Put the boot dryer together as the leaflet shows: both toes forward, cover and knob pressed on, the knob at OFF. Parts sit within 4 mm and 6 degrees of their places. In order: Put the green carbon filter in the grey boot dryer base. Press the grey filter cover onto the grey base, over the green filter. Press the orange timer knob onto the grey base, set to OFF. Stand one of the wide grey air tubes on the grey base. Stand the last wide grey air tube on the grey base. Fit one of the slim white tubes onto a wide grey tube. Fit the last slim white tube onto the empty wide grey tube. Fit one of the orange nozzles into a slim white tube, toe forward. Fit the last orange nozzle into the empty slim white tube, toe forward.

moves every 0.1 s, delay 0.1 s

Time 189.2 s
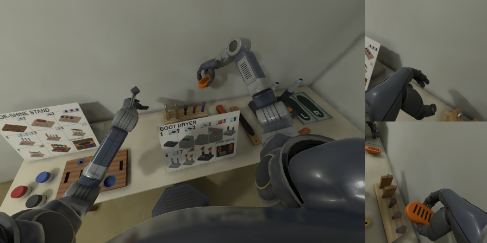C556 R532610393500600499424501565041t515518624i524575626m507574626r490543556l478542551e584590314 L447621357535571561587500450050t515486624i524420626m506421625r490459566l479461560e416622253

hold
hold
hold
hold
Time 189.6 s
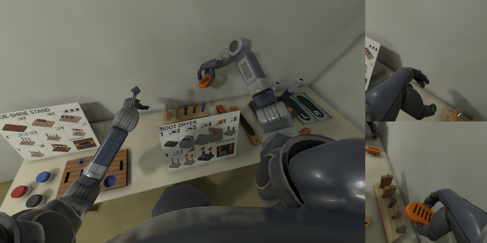C556 R533611393500600499424500565041t515518624i524575626m507574626r490543556l478542551e584590314 L447621357535571561587500450050t515486624i524420626m506421625r490459566l479461560e415622253

hold
L490505504498498501500t500506500i500494500m500494500
L481511511496496502500t500508500i500492500m500492500
L472515516493493504500
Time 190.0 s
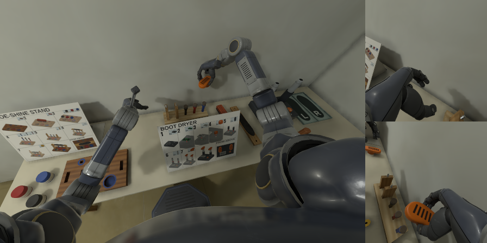C556 R533611393500600499424500565041t515518624i524575626m507574626r490543556l478542551e584590314 L443624360532574560588500453059t515490624i524416626m506416625r490459566l479461560e415621255

L467518519490491505500
L466519520489490505500e492482528
L467518519488489505500
L469517515487488505500
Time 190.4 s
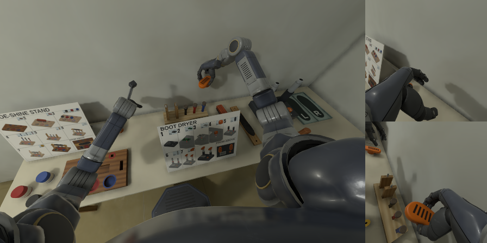C556 R533610393500600499424500565041t515518624i524575626m507574626r490543556l478542551e584590314 L428633369518585550594500466066t515493624i524413626m506413625r490459566l479461560e412614266

L471517511487489504500
L471518505487489503500
L471519499487489503500
L471519493487489503500
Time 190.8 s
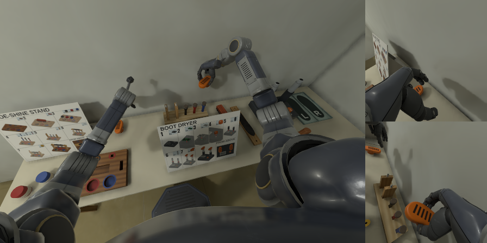C556 R533610393500600499424500565041t515518624i524575626m507574626r490543556l478542551e584590314 L415642371506594533599499483066t515493624i524413626m506413625r490459566l479461560e413607275

L472519487487489502500e501489511
L474520481487489501500e500492507
L474521476487489501500e500496504
L474522472487489500500
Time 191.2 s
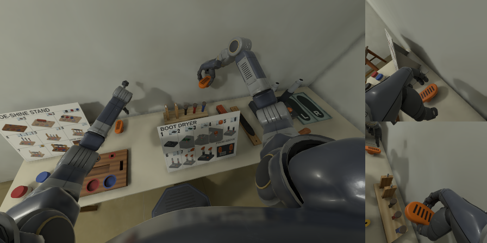C556 R533611393500600499424500565041t515518624i524575626m507574626r490543556l478542551e584590314 L403651363500599514600500500066t515493624i524413626m506413625r490459566l479461560e413605278

L474521472489490500500
L478518476492493500500
L484513482494496500500
L492506490497498500500
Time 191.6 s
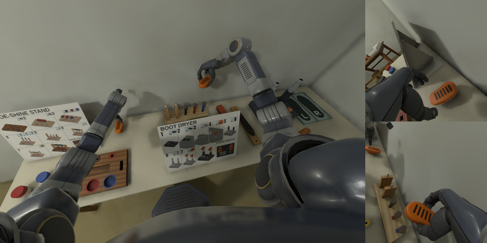C556 R533611393500600499424500565041t515518624i524575626m507574626r490543556l478542551e584590314 L393659352500600501599500511066t515493624i524413626m506413625r490459566l479461560e412606276

L498501496
hold
L500499499
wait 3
L501499499
hold
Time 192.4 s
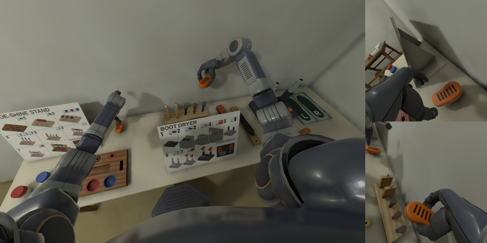C556 R533611393500600499424500565041t515518624i524575626m507574626r490543556l478542551e584590314 L393660352500600500599500512066t515493624i524413626m506413625r490459566l479461560e412606276

hold
hold
L500510499t500496500i500504500m500504500
L500521499
L501529499t500497500i500499500m500501500
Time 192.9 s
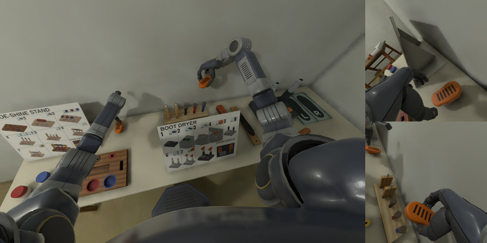C556 R533610393500600499424500565041t515518624i524575626m507574626r490543556l478542551e584590314 L393663352500600500599500512062t515492624i524414626m506415625r490459566l479461560e413607276

L501531499500501500500t500489500i500503500m500504500r500500499l500500499
L501526499t500499500i500502500m500501500r500501500l500501500
L500518499t500492500i500506500m500505500r500500499l500500499
L500508499t500504500i500501500m500499500r500500501l500500501
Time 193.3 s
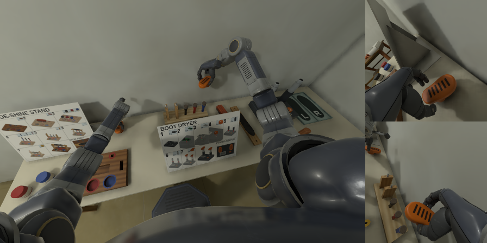C556 R533611393500600499424500565041t515518624i524575626m507574626r490543556l478542551e584590314 L393675352500600500599500511053t515486625i524417626m506418625r490460565l479461559e417608277

Li500499500
L500499498
hold
Lt500496500i500504500m500504501
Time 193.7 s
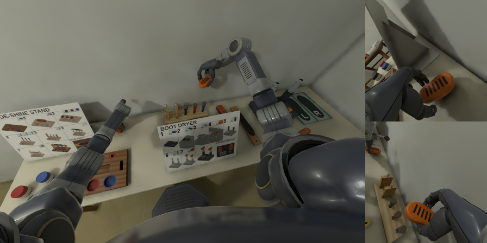C556 R533611393500600499424500565041t515518624i524575626m507574626r490543556l478542551e584590314 L393677352500600500599500511056t515488625i524417626m506417625r490460566l478461560e417608277

Lt500495500
Li500505500m500505500
Lt500496500i500505500m500506500
Lt500496500i500505500m500506500
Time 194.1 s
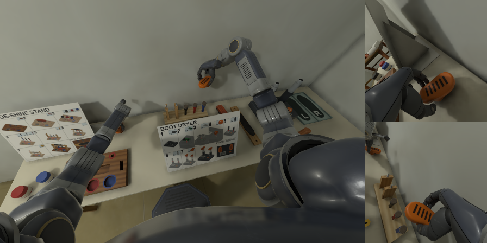C556 R533611393500600499424500565041t515518624i524575626m507574626r490543556l478542551e584590314 L393677352500600500599500511047t515484625i524422626m506422626r490460566l478461560e417608277

Li500506500m500505500
Lt499496500i500506500m500506500
Rt501535489i499482495m499482494 Lt500501500i500501500m500506500
Lt500499500i500502500m500501500
